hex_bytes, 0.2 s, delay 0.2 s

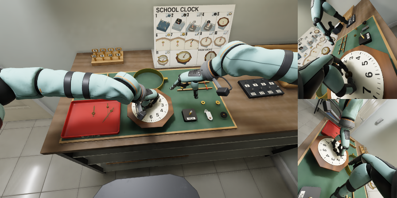R 136 388 312, 0 100 0, -91 -1 42, 60, tips 13 -11 103, 13 87 105, 5 36 62. L 10 455 292, -1 100 0, -73 -1 -68, 10, tips 14 -23 90, 15 -55 91, 5 -37 58. Base. Head -5 46. Camera 520, 1 81 58, 100 -1 0

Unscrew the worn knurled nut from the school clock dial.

7FE7FD8018008008004258008008008008008008008008008007F47FD7FD812CB6E108008008008008008008007FB80F800800800800800
